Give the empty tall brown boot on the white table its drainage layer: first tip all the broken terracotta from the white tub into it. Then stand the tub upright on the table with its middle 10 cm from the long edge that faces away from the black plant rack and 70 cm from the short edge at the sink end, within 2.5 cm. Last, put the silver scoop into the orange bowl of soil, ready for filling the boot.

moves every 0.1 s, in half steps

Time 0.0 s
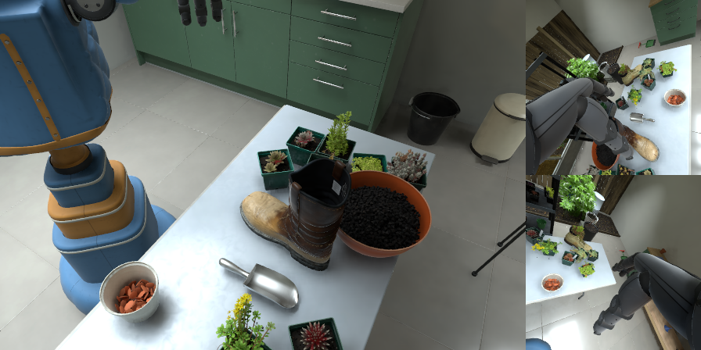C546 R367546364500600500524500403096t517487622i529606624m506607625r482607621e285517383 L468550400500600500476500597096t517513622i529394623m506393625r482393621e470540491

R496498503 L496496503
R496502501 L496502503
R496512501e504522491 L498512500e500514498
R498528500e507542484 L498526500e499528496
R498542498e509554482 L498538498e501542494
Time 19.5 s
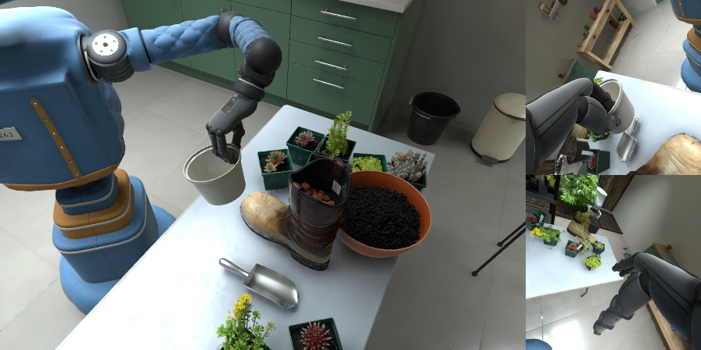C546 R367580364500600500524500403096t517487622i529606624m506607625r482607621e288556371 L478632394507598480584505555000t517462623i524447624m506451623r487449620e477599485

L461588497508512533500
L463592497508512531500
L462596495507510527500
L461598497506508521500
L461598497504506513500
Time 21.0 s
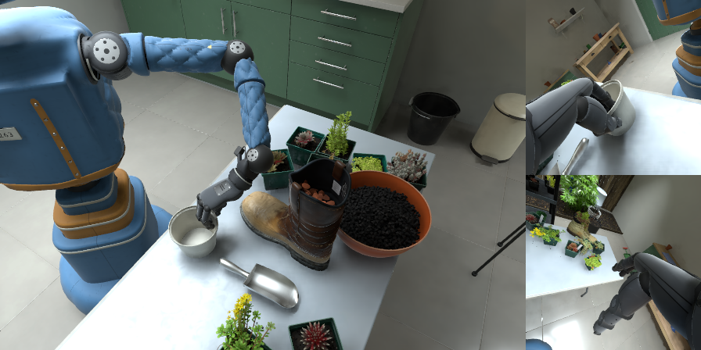C546 R367580364500600500524500403096t517487622i529606624m506607625r482607621e288556371 L461687393479597489585524547001t518465624i524445625m506449623r487448621e480613473

Lt499502500i500498500m500497500r500498500
Lt499505499i501494499m500492500r499492501
Lt499511500i501487500m500486501r499486500
Lt500515500i502484500m500486501r498482500
Li501487500m500484501
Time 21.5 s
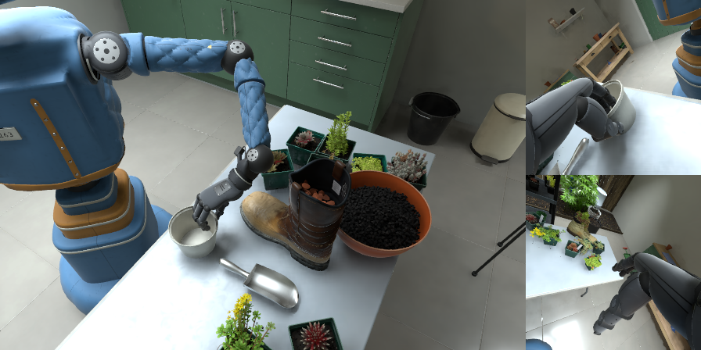C546 R367580364500600500524500403096t517487622i529606624m506607625r482607621e288556371 L461686393479597488585524547028t517477624i526431624m506435624r486432621e480613473

Lt500506500i501493500r499491500
Lt500502500
hold
hold
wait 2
L503470504t500505500i501494500m500494500r500495500
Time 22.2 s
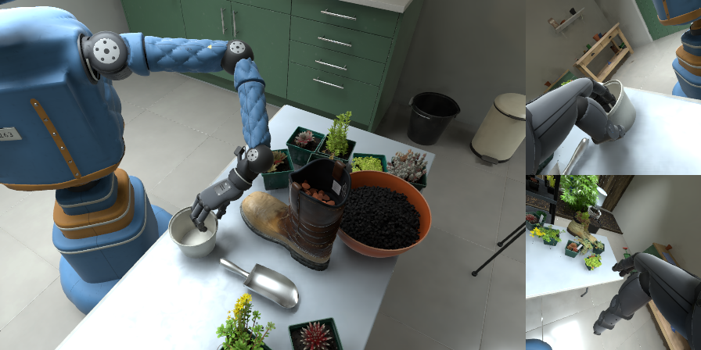C546 R367580364500600500524500403096t517487622i529606623m506607625r482607621e288556371 L461686393479597489585524547038t517481623i526426624m506426624r485426621e480613473

L509444506t500511500i501489500m500489500r499489500
L509424504t500516500i501484500m500484500r499484500
L508418497500498498500t500518500i502483500m500483500r498483500
L515430481499488492500t500518500i502484501m500482500r499486500
L523450467497478484500t500517498i501486500m500483500r499484500
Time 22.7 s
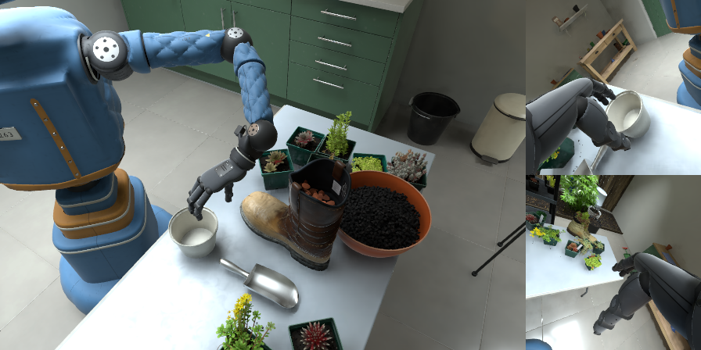C546 R367580364500600500524500403096t517487622i529606623m506607625r482607621e288556371 L465668390484598486583521552086t516505624i528402625m506402625r483404621e479607478

L531466456494474481500m500488500r499488500
L535478447494474481500i501494498r499492500
L540490442494472481500
L543496437494472479500i500498499
L545504435494472479500
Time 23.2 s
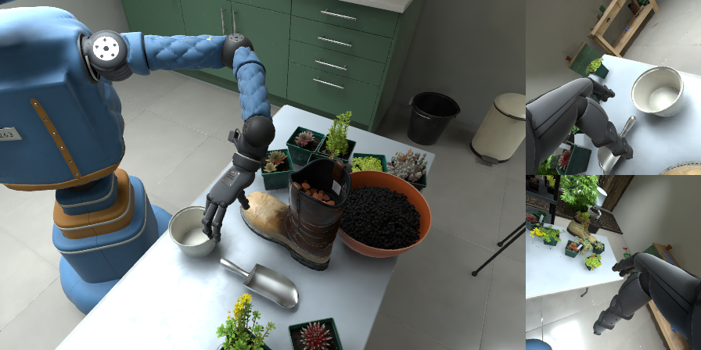C546 R367580364500600500524500403096t517487622i529606623m506607625r482607621e288556371 L477665374507598481569509571096t517512622i529397624m506393625r482393621e480609474

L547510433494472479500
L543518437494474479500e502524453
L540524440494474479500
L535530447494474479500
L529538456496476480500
